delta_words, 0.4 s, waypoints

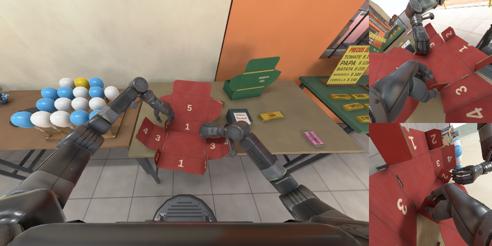R 118 582 391, 0 83 56, -100 -1 1, 0, tips 16 39 123, 27 53 125, 4 49 125, -12 48 121, -27 49 109. L -111 523 433, -1 100 -7, -99 1 17, 30, tips 15 -25 124, 21 -70 125, 4 -70 125, -12 -70 122, -28 -72 109. Base. Head 0 50. Camera 632, 0 78 63, 100 0 0

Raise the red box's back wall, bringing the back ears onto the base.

R down 12 near 2 tipnear 1 ccw 1 open 1t503530485i494485493m501492496r500498499l500499500 L down 37 away 3 tipaway 0 close 10t500496500i500506500m500505500r500505500l500505500 B500501500 E500499
